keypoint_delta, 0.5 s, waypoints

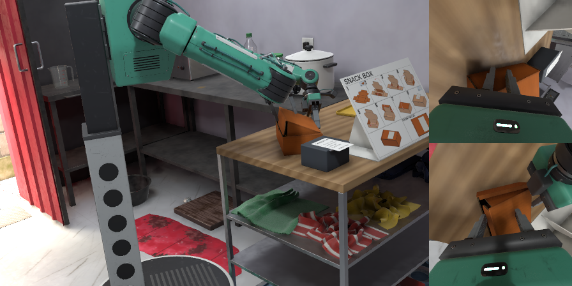R 224 524 1844, 29 96 0, 96 -29 0, 65. L 339 586 1835, 0 76 -65, 0 -65 -76, 24. Base. Camera 629, -3 32 95, 100 10 0

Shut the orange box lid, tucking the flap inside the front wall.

R513508499472496503468519503 L500500500500503504500497497 B500500500
